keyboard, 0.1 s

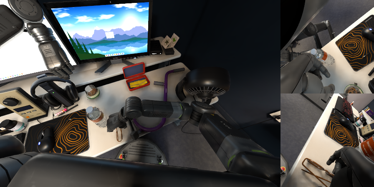R -127 547 125, 0 100 0, -97 0 -25, 36, tips 15 12 124, 15 82 125, 7 43 74, -10 40 66, -22 40 60. L -341 310 312, -7 98 17, -38 -19 91, 8, tips 15 -31 124, 15 -63 125, 6 -43 74, -10 -40 66, -22 -39 60. Base. Camera 584, 0 83 55, 100 1 0

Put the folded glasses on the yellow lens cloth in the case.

R> f2
